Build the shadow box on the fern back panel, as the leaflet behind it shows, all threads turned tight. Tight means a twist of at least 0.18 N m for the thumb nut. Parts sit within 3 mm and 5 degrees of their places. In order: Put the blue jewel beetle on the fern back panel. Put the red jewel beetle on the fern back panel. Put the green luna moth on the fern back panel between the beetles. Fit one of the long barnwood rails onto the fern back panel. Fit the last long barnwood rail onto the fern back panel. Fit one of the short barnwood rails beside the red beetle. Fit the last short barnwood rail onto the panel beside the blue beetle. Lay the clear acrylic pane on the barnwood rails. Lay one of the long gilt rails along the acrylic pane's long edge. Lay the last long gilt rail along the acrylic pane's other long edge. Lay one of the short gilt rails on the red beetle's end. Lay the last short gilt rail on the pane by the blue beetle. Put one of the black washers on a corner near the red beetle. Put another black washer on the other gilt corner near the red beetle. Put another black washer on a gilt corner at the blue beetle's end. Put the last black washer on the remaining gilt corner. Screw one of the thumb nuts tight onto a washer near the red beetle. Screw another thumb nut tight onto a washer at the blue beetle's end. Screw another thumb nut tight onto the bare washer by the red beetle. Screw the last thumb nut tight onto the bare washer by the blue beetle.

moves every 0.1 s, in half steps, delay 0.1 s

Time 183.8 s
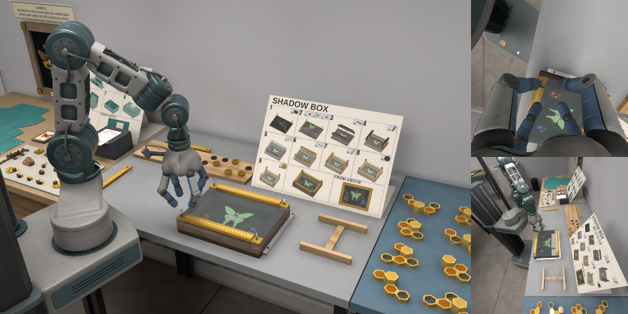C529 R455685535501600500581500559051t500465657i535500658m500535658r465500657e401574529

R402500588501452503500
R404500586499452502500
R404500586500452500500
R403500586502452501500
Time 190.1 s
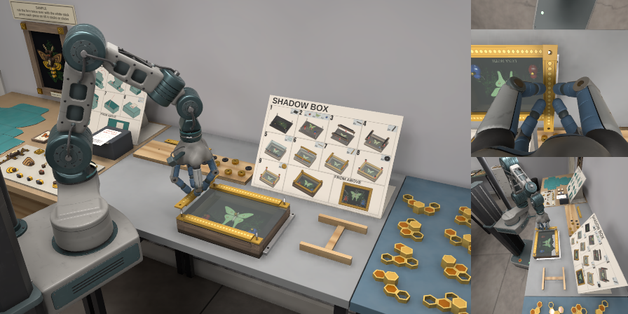C529 R464685546499600500472500596025t500478655i522500655m500521656r477500655e408577532

hold
R499506502500498500500
R502514501
R502516501500498500500
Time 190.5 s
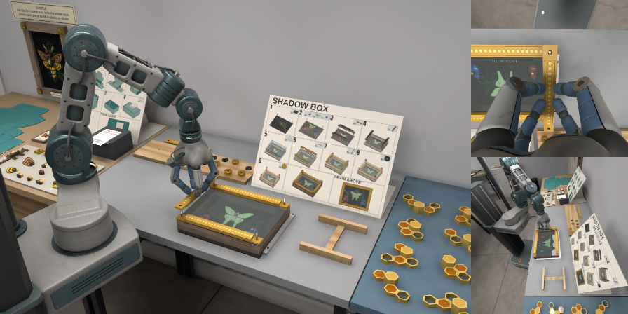C529 R464686546500600500471500596025t500478655i522500655m500521656r477500655e409577533

R500512500
hold
R500504500
hold
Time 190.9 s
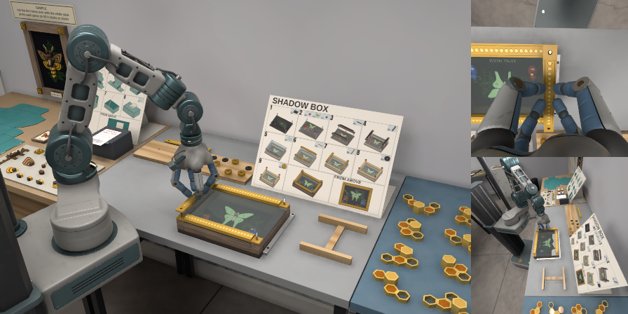C529 R464688546500600500471500596025t500478655i522500655m500521656r477500655e410577533

hold
R500510500
R497522501
R497524501
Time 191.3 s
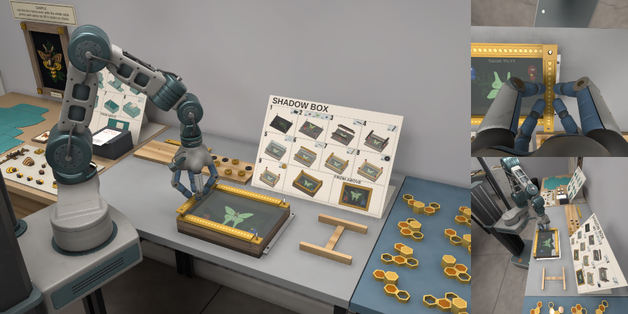C529 R464690546500600500471500596025t500478655i522500655m500521656r477500655e411577533

R499520502
R500512500
hold
hold
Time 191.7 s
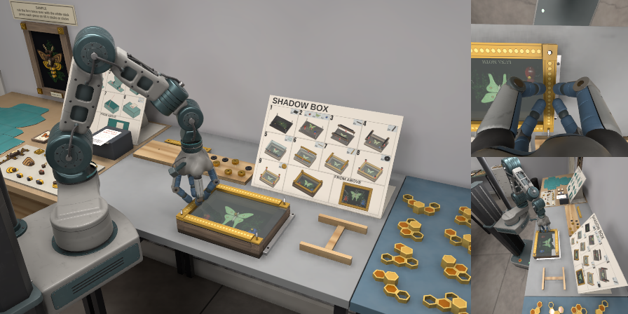C529 R464693546500600500471500596025t500478655i522500655m500521656r477500655e413579534

Ri483500491
R500498500t500506497i489500495m500489494r510500495
Rt500496500i502500499m500503499r498500499
R499496502t500489502i511500502m500512502r490500502
R499482513500496500500t500487502i513500502m500514502r488500502
R497470529500488500500t500491502
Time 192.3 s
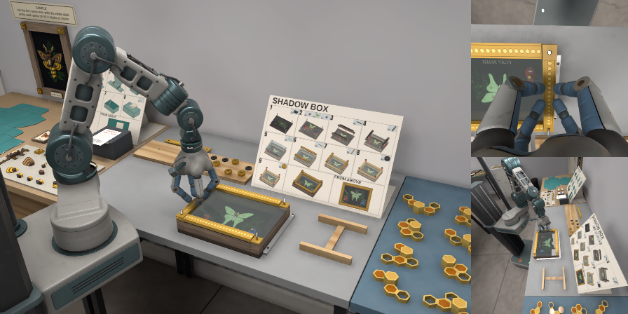C529 R464693546500600500471500596030t500474656i524500655m500524655r475500655e413578534

R491474565500474500500m500505501r495500501
R487486601500460500500
R485494621500452500500
R485498628500448500500
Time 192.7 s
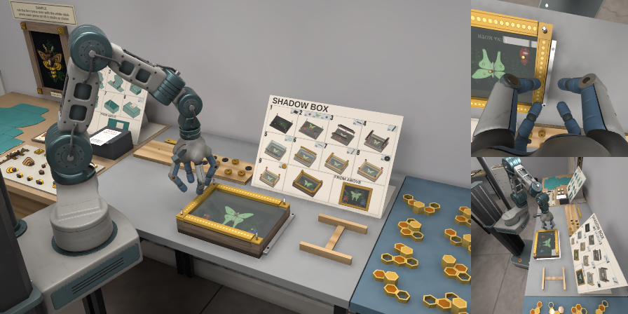C529 R462688559500600500454500589050t500465658i535500657m500534657r465500657e410578537

R484500630500448500500
R482500629502450501500
R482500629502450501500
R485500628503448499500
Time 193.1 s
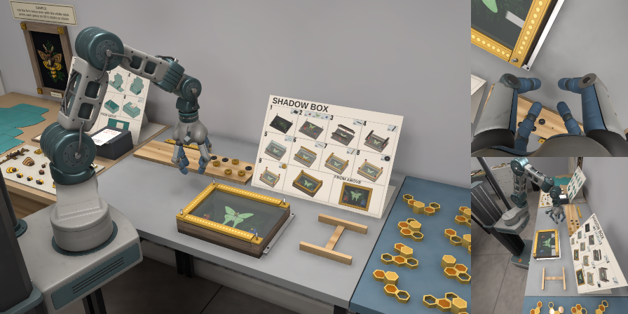C529 R458688590500600499422500562050t500465658i535500657m500534658r465500657e414584552

R485502628503448499500e512540565
R485500628502450501500e513546568
R482500629502448501500
R484500630503448499500
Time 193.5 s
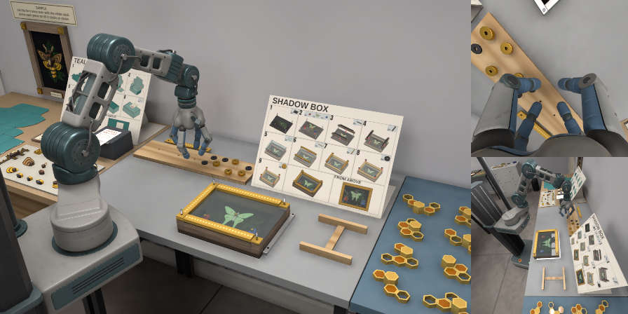C529 R455688617500600499404500529050t500465658i535500657m500534658r465500657e417593567

R485502628503450499500
R486500626502450501500
R489502618502454501500
R489506606502458501500
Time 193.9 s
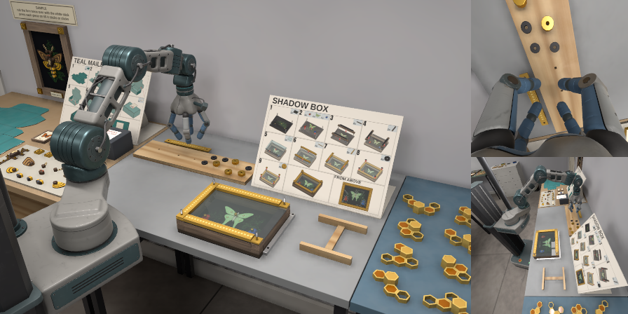C529 R451688641500600499400500496050t500465658i535500657m500534658r465500657e420603579

R491514574502470501500
R497518544503482499500
R502512520
R503504508502498501500
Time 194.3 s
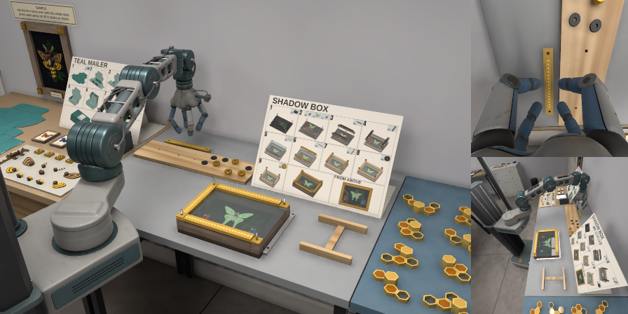C529 R449690657500600499404500473050t500465658i535500657m500534658r465500657e425621590

hold
hold
R500518500
R500538500
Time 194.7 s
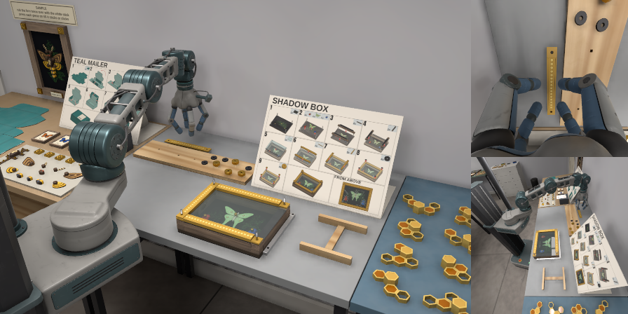C529 R449691658500600499404500472050t500465658i535500657m500534658r465500657e426623590

R500550500
R502548501
R500540500
R502530501
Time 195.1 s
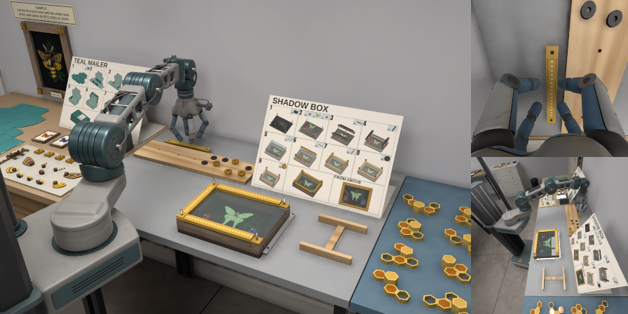C529 R449701658500600499404500472050t500465658i535500657m500534658r465500657e427627591

R500524500e496512500
R502520501e496512498
R500512500e496506498
hold
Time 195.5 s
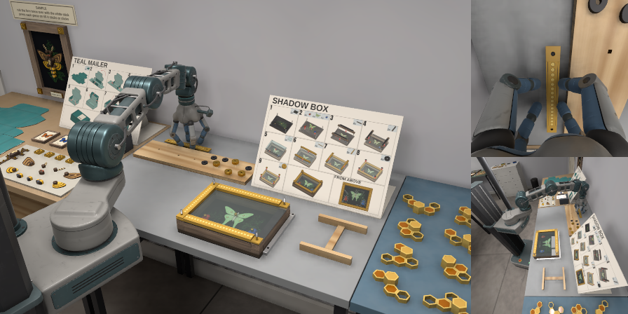C529 R449706658500600500404500472050t500465658i535500657m500534658r465500657e426629591

hold
hold
R500502500t500505500i496500500m500495500r505500500
hold
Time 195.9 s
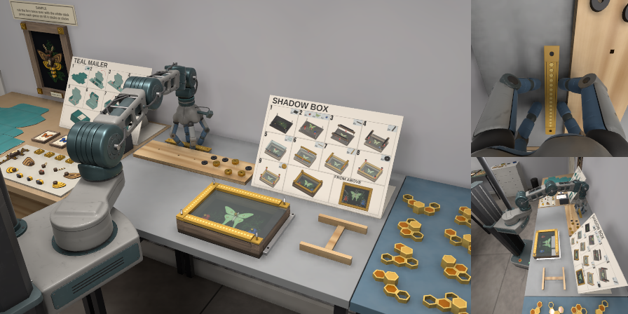C529 R449706658500600500404500472050t500465658i535500657m500534657r465500657e426629591

Rt500505500i496500500m500495500
Rt500505500i496500500m500495500r505500500
Rt500505500i496500500m500495500r505500500
Rt500505500i496500500m500495500
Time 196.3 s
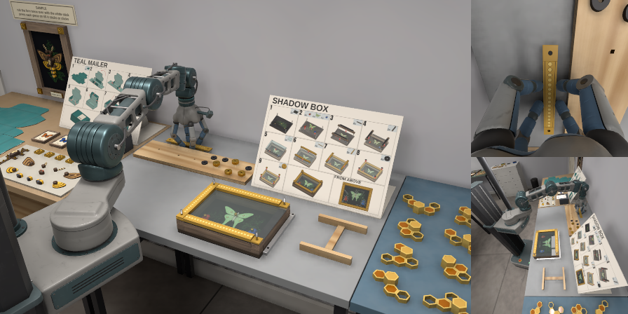C529 R449706658500600500404500472038t500471658i530500657m500529658r471500657e426629591

Rt500503499i497500499m500495498r504500499
Rt500508496i488500495m500487494r512500494
R500496500t500513493i480500490m500479489r521500490
R500486500t500514493i478500490m500477489r522500489
R501464498i480500491m500478489
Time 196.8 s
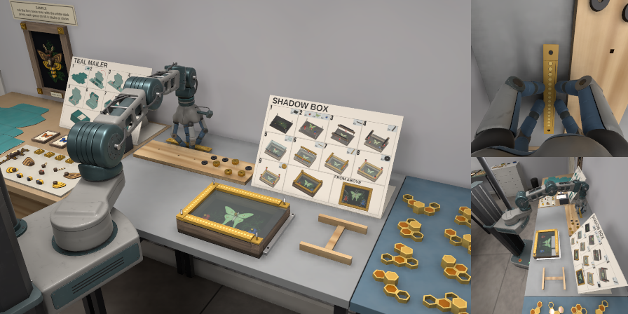C529 R449706658500600500404500472025t500478655i523500655m500522655r477500655e426629591

R503444499t500509496i485500493m500483492r516500492
R504410495502502501500t500510496i484500492m500482491r517500492
R509392482500506500500
R523404449500516500500e489416463
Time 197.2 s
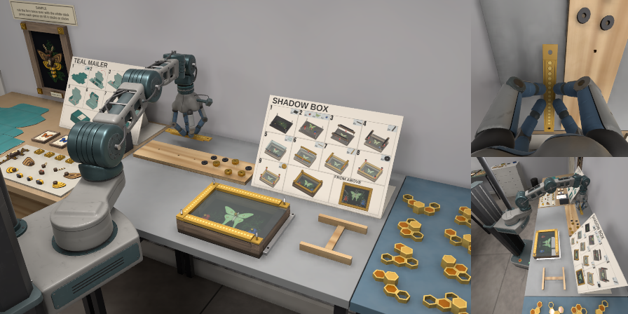C529 R450691658500600500404500473025t500478655i523500655m500522655r477500655e426623590

R536434416500526500500
R549464390500534500500
R555486380498538499500
R559498375497540501500
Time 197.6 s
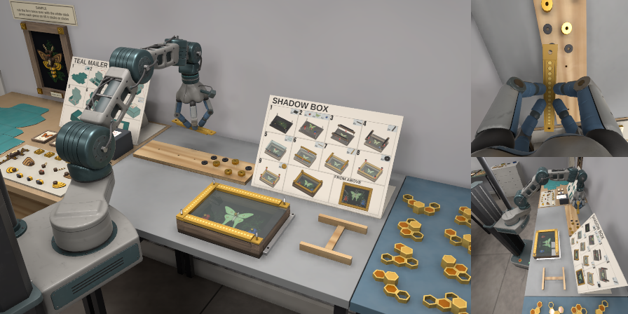C529 R458679639500600501400500493025t500478655i523500655m500522655r478500655e424603579

R557500376497540501500
R557500376498540499500
R556500378498538499500e503468441
R556500378498538499500e505476444
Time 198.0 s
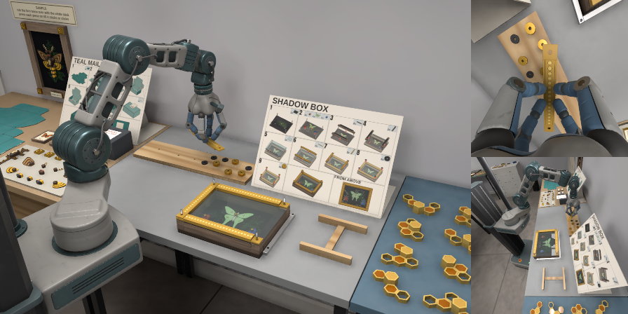C529 R470679613500600501403500522025t500478655i523500655m500522655r478500655e425591564

R559500377497538501500e511478446
R559500377497540501500e517480448
R559500377500540500500e518484449
R558500379500538500500
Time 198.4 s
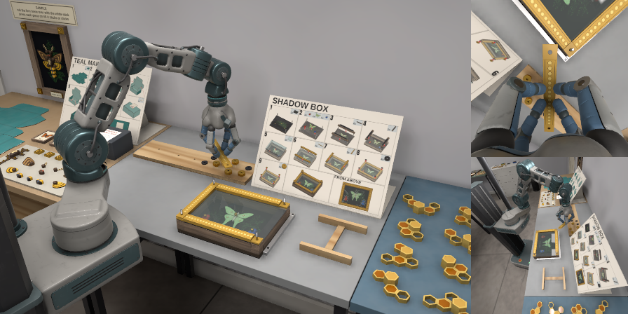C529 R483679587500600500413500549025t500478655i523500655m500522655r478500655e427586552

R556498378498538499500
R558500379497538501500
R558500379497538501500
R559500377500540500500
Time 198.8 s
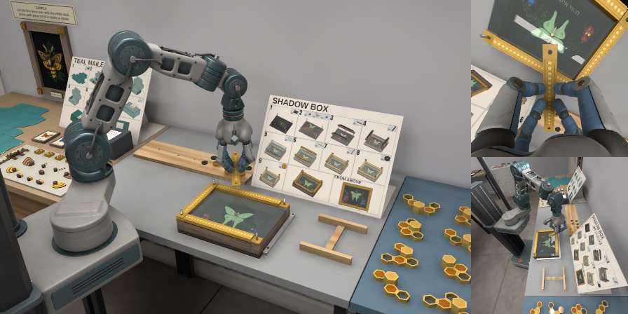C529 R495679561500600500430500571025t500478655i523500655m500522655r478500655e432584542

R557500376500540500500
R556500378498538499500
R556500383498538499500e540512460
R552506387498536499500
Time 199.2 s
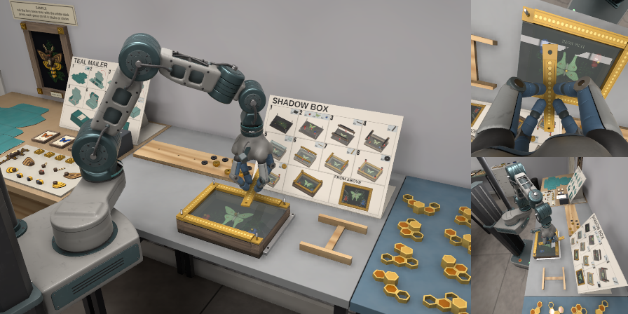C529 R507679536500600500453500588025t500478655i523500655m500522655r478500655e440584532

R546512398500532500500
R532524431500522500500
R515534467
R503526493498504499500
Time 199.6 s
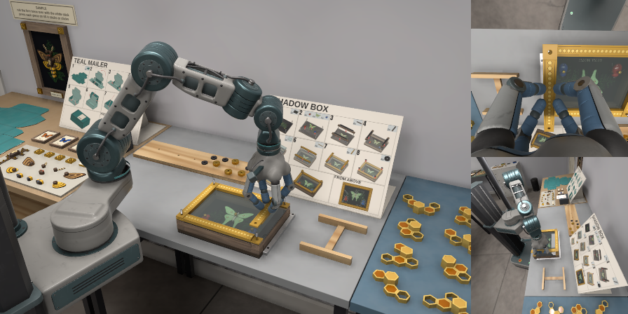C529 R515683517499600501472499596025t500478655i523500655m500522655r478500655e450587524

hold
R500502500
hold
hold
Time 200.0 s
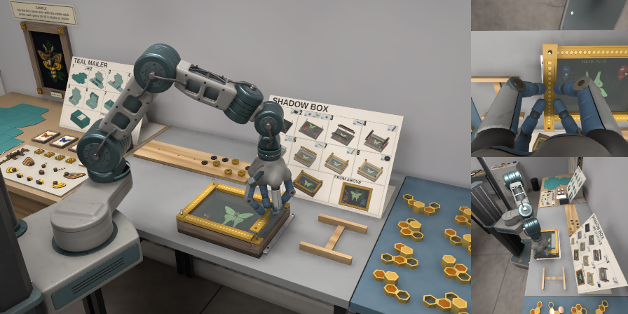C529 R516685517500600500473500596025t500478655i523500655m500522655r478500655e451588524

R501506503500498500500
R502514505501496498500
R502516505
R499512502
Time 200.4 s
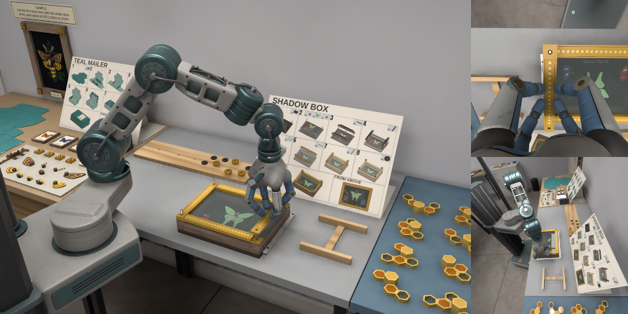C529 R516687518500600500471500596025t500478655i523500655m500522655r478500655e452589524

R500506500
hold
hold
R501512498
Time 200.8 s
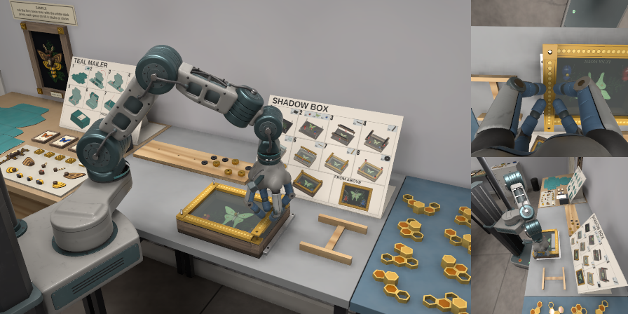C529 R516689518501600500471500596025t500478655i523500655m500522655r478500655e452589524

R503522499
R503526499
R500520500
R500510500500500500500
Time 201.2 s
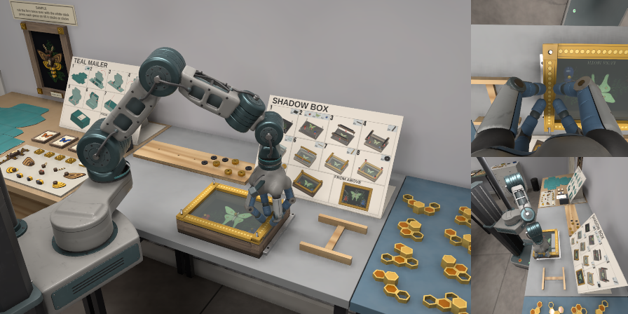C529 R516693518500600500471500596025t500478655i523500655m500522655r478500655e454590524

R500504500
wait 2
Rt500508496i486500494m500485493r515500493
R500500500t500500499i496500498m500495497r504500497
Rt500491501i507500501m500508501r492500501
